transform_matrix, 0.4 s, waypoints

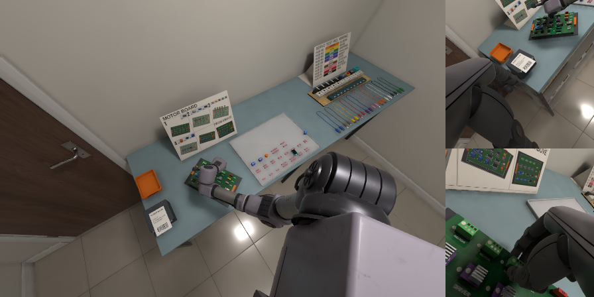R 385 -384 45, -1 -4 -100, 2 -100 4, 11, tips 15 32 124, 21 58 126, 5 58 125, -12 43 56, -28 40 51. L 346 280 370, -23 8 -97, -55 81 20, 96, tips 15 12 123, 26 -105 124, 5 -106 125, -16 -106 122, -40 -102 103. Base. Head -64 60. Camera 189 -60 936, 22 -45 -87, -90 -44 0
right matrix: 1.000 0.022 -0.009 0.385 0.021 -0.999 -0.044 -0.384 -0.010 0.044 -0.999 0.045; gripper: 0.011; thumb: 0.015 0.032 0.124; index: 0.021 0.058 0.126; middle: 0.005 0.058 0.125; ring: -0.012 0.043 0.056; little: -0.028 0.040 0.051
left matrix: -0.803 -0.548 -0.233 0.346 -0.577 0.813 0.079 0.280 0.146 0.198 -0.969 0.370; gripper: 0.096; thumb: 0.015 0.012 0.123; index: 0.026 -0.105 0.124; middle: 0.005 -0.106 0.125; ring: -0.016 -0.106 0.122; little: -0.040 -0.102 0.103
base: 0.000 0.000 0.000
head: -1.118 1.049

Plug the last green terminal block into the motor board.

right matrix: 1.000 0.022 -0.009 0.385 0.022 -0.999 -0.043 -0.384 -0.010 0.043 -0.999 0.051; gripper: 0.014; thumb: 0.015 0.030 0.123; index: 0.022 0.062 0.126; middle: 0.005 0.061 0.125
left matrix: -0.803 -0.548 -0.233 0.347 -0.578 0.813 0.078 0.280 0.147 0.198 -0.969 0.369
head: -1.111 1.050
